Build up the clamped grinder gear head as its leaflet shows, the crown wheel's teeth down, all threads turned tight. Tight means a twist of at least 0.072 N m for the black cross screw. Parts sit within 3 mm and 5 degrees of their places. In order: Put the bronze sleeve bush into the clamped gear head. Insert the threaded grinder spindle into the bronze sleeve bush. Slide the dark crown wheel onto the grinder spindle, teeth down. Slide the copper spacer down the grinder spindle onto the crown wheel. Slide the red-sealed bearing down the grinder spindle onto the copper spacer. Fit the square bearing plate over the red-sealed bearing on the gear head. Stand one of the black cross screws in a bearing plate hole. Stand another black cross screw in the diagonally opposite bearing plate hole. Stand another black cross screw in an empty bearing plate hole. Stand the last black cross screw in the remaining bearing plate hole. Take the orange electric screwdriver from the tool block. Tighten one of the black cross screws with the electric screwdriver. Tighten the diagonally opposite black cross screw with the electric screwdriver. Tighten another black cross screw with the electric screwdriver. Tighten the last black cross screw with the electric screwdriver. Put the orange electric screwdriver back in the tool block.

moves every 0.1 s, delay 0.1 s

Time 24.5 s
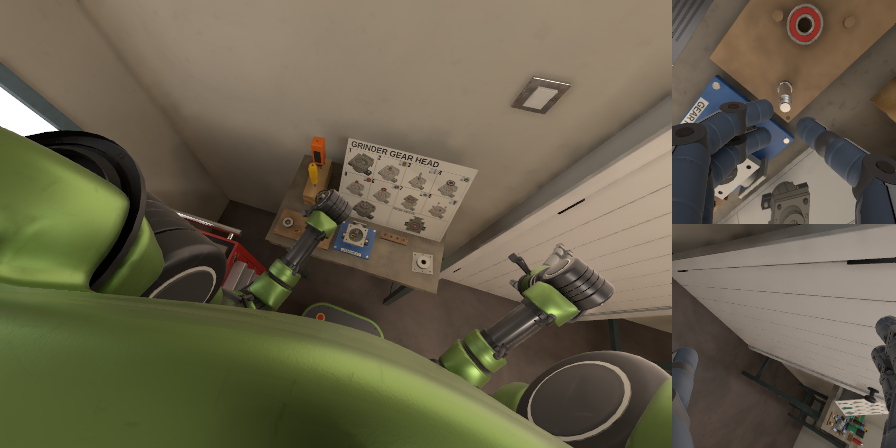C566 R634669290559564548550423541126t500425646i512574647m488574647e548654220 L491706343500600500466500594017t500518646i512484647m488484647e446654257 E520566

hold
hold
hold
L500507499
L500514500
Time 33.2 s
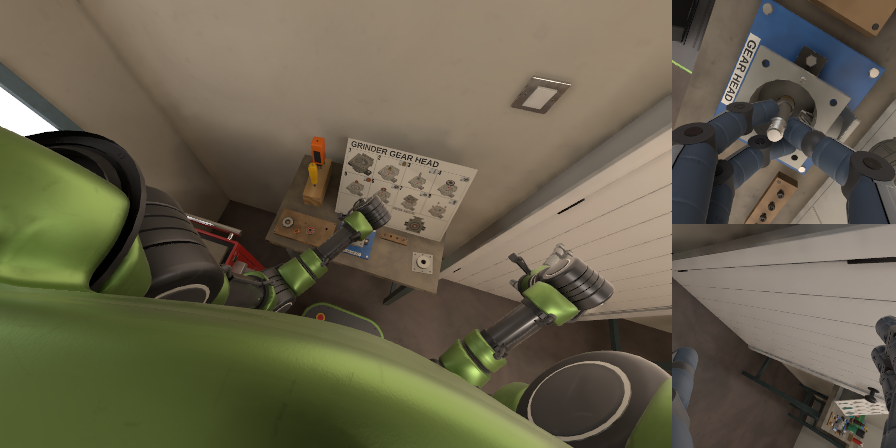C566 R634670290559564548550423541126t500425646i512574647m488574647e548654221 L517713334492599486490514599000t500507643i512488647m488503642e458654269 E520566

Lt500502500i500498500m500498500
Lt500503500i500497500m500497500
Lt500503500i500497500m500496500
Lt500506501i500495499m500487502
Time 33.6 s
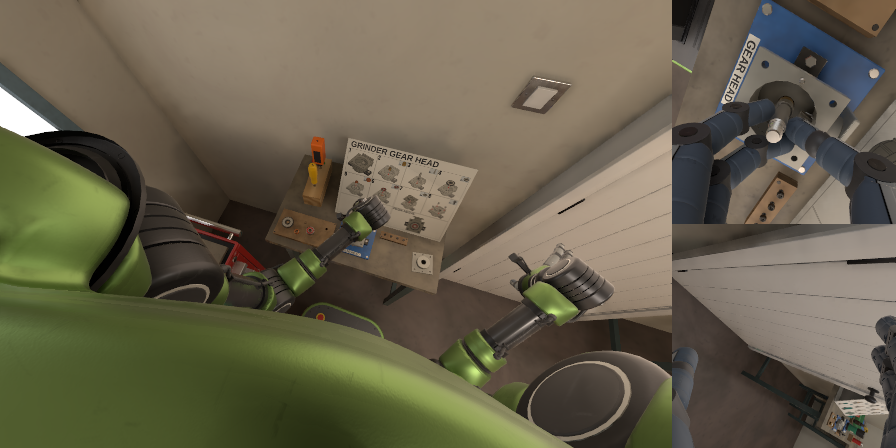C566 R634669290559564548550423541126t500425646i512574647m488574647e548654220 L517713334493599485491514599000t500510643i512485647m488501642e457654269 E520566

Lt500506501i500498499m500486503
Lt500505502m500488504
Lt500504501i500501500m500492503
hold
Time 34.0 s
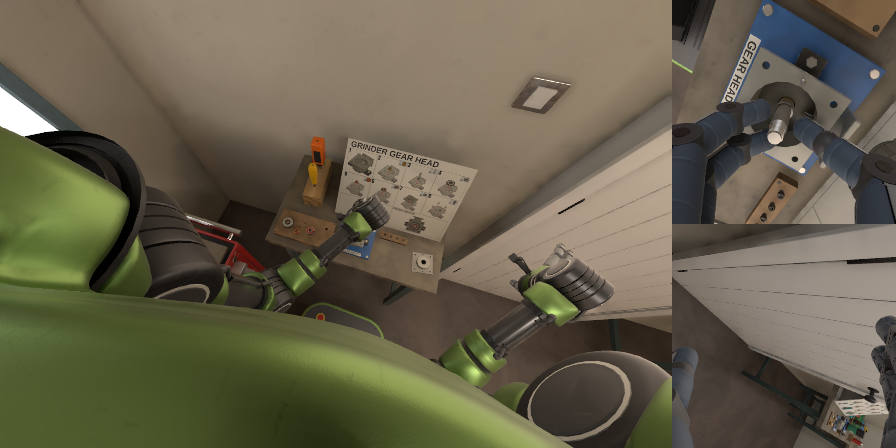C566 R634669290559564548550423541126t500425646i512574647m488574647e548654220 L517713334493599485490514599016t500517645i512482646m488486646e457654269 E520566

L500496499
L500490499
L499482499m500499500
L499475499
